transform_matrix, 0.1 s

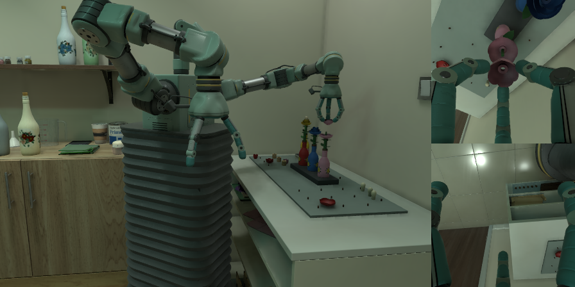R 388 -427 280, 0 0 -100, 0 100 0, 142, tips 0 -82 147, 71 41 147, -71 41 147. L 534 378 297, 0 0 -100, -25 97 0, 38, tips 0 27 146, 24 -14 146, -23 -13 147. Base. Camera 766 -1101 451, -46 87 -19, 88 47 1
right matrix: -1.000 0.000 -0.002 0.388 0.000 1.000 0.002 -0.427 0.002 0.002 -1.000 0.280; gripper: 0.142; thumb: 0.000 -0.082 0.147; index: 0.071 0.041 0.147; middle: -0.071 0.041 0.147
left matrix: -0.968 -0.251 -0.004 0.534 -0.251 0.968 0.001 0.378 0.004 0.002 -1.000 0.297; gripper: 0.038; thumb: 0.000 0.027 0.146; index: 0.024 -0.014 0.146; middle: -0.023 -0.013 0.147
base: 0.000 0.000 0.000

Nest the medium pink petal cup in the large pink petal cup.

right matrix: -1.000 0.000 -0.001 0.388 0.000 1.000 0.001 -0.427 0.001 0.001 -1.000 0.280
left matrix: -0.963 -0.268 -0.012 0.533 -0.268 0.963 -0.005 0.379 0.012 -0.002 -1.000 0.292; gripper: 0.023; thumb: 0.000 0.022 0.145; index: 0.016 -0.011 0.142; middle: -0.015 -0.009 0.144
